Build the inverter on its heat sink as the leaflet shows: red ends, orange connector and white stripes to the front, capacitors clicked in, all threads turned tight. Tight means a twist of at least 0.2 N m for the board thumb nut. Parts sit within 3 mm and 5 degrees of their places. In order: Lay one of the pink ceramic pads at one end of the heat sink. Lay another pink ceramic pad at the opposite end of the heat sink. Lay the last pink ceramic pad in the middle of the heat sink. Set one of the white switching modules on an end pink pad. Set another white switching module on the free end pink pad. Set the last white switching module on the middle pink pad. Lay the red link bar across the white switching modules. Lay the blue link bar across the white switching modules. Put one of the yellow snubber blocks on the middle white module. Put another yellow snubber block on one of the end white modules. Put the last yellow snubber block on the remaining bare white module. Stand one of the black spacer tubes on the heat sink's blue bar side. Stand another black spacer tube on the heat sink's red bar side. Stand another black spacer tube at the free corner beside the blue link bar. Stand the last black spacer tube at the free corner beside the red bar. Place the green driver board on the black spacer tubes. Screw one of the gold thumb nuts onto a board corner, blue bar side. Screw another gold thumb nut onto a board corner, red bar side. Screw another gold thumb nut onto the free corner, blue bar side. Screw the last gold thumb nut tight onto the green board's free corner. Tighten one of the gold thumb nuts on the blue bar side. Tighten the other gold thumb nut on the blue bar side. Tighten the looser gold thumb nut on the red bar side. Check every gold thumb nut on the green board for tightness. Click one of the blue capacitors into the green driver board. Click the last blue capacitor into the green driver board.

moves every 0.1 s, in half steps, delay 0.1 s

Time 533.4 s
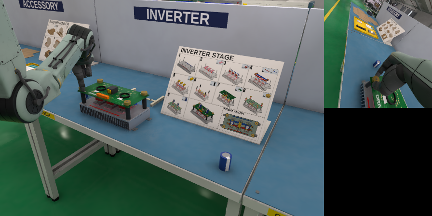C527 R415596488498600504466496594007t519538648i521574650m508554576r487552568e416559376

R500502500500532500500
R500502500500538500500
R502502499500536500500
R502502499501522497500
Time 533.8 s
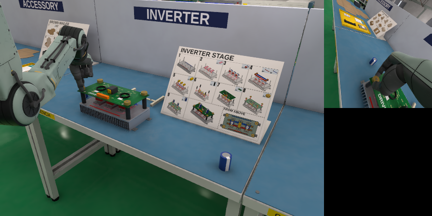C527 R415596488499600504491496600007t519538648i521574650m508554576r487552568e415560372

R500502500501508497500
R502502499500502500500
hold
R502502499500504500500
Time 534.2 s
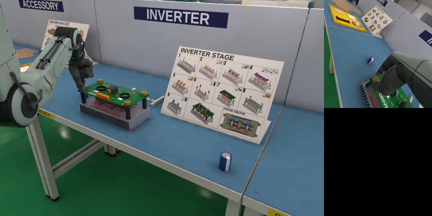C527 R415596488500600505495495600007t518538648i521574650m508554576r487552568e415560371

R502502499500516500500
R502502499500530500500
R500502500499538498500t508540482
R500502500499538498500
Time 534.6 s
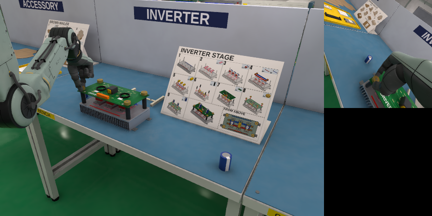C527 R415596487501600505514495599007t518538648i521574650m508554576r487552568e414560370

R503502501500524500500
hold
hold
R502502499498516501500
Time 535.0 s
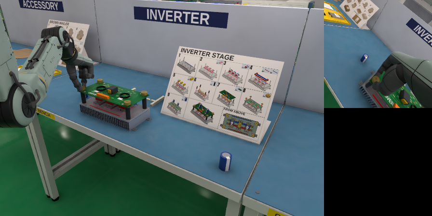C527 R415596488501600505524495597007t518537648i522574650m508554576r487552568e414560370

R502502499498534501500
R502502499499540498500
R502502499499536498500t511541481
R502502499500522500500
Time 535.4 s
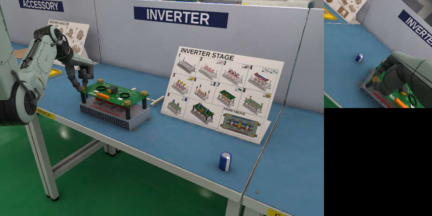C527 R415596488502600504548495588007t516537648i522574650m508554576r487552568e413560373

R502502499500508500500
hold
hold
R496500502500500500500t512538482i508462480
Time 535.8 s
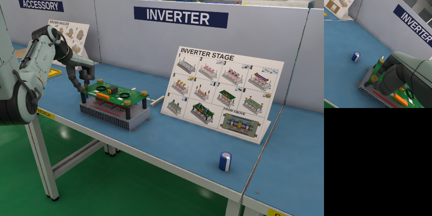C527 R417597487502600504551495586004t517540647i521571649m508554576r487552568e413560373

R496500502
hold
hold
Rt509532486i506468484
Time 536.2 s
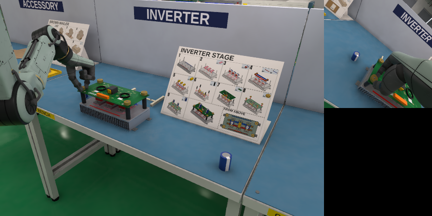C527 R417597486503600504551495586003t518540647i521571649m508554576r487552568e413560373

R489498505t504514496i502486495
R486498507t499500500i499500500
R486498509t500499500i499500500
Ri500499500
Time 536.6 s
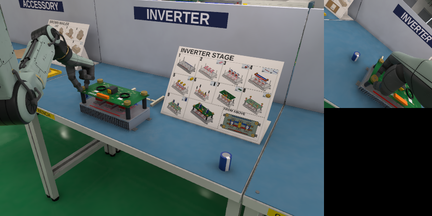C527 R416597487503600504552495586007t515538647i521574650m508554576r487552568e413560373

R495498504t503500499i500499499
Rt503499500i500500499
Rt504496500i500504499m500500502r500499502
Rt504492501i499509500m500497505r500498506
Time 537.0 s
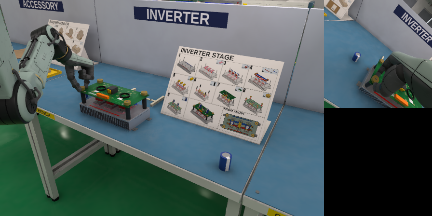C527 R416597487503600504551496586011t517534647i521576649m508554577r487552568e413560373

Rt504492501i499509500m500499508r500499506
Rt501495501i499505500m500500505r500499507
Rt500499501m499501507r500499506
Rt499501500i500499500m499500506r500498505
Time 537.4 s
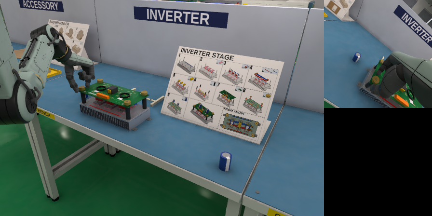C527 R416596487502600504551495586022t520527649i520585650m508552585r487550577e413560374

Rm500499504
Rt499501500m500500502
Rm500501501
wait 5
Rt500502500
Rt500505500i500497500
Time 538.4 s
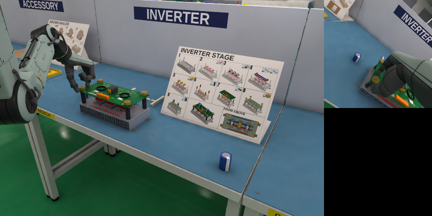C527 R416596487502600504551495586020t519529649i520584650m508552589r487548580e413560374

hold
Rt500504500i500497500
Rt500504500i500497500
Rt500499500i500497500
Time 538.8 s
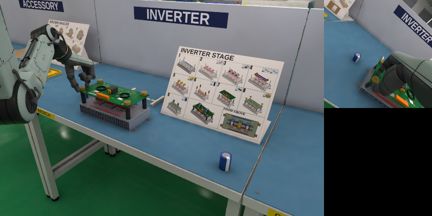C527 R416596487502600504551495586014t519533649i520581650m508552589r487548580e413560374

R500498500i500496501
hold
R500500500i500495500
Ri501493500
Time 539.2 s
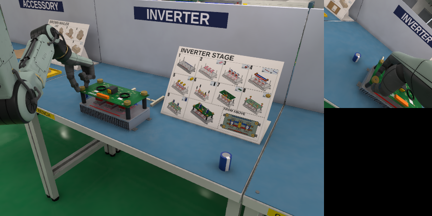C527 R416596487502600504551495586013t519532649i521577651m508553589r487548580e413560374

Ri501493500
Rt500503500i500496499
Rt501510498i502491496m500500498r500500498
Rt502517496i503484494m500500496r500500496
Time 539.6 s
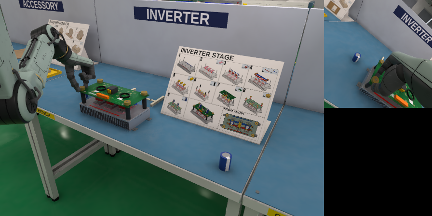C527 R416596488502600504551495586011t519533649i521574650m508553589r487548579e413560374

Rt502520494i504480492
Ri503480493m500500496r500500496
Ri503479493m500500496r500500497
Rm500500496r500500497
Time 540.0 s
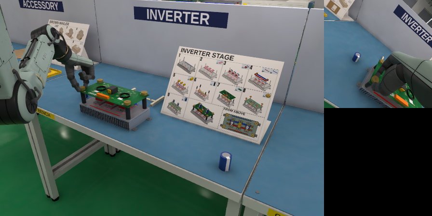C527 R416596487502600504551496586009t520535648i521573650m508553584r487548574e413560373

Rt502519495m500500496r500501497
R498500501500506500500t503527491i505471488m500500496r500501497
R496500502500520500500t505540483i508460479m500500496r500501497
R495502503500534500500t505541482i506459478
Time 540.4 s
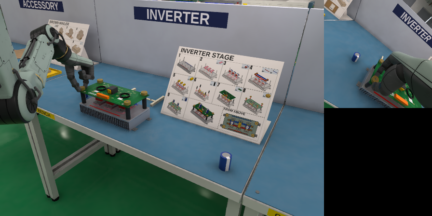C527 R416596487503600504557495582008t519536648i525573650m508553578r487549570e413559375

R491502504500538500500t506541482i504458478m500501498r500501498
R495500503500532500500t509541482m500501498
R498500501500516500500t512541482r500502499
R500500500
